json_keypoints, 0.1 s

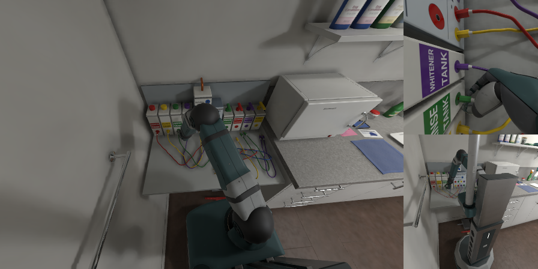R 706 214 901, 78 53 -33, -12 -40 -91, 9, tips 12 30 124, 16 63 126, 6 46 63. Base. Head -10 49. Camera 17 160 1661, 64 -11 -76, -17 -99 0
{"arm": {"points": [611.6, 150.6, 941.2, 707.2, 219.6, 914.6, 703.8, 208.2, 888.4], "thumb": [12.4, 30.2, 123.9], "index": [15.8, 62.5, 126.0], "middle": [6.5, 45.5, 62.6]}, "base": [0.0, 0.0, 0.000], "head": [-0.169, 0.861]}

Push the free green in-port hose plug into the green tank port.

{"arm": {"points": [601.1, 148.2, 941.5, 693.3, 223.1, 917.7, 691.1, 208.6, 887.2], "thumb": [14.4, 27.2, 123.9], "index": [14.8, 66.5, 125.0], "middle": [6.5, 43.5, 70.6]}, "base": [-0.1, 0.0, 0.000], "head": [-0.171, 0.861]}
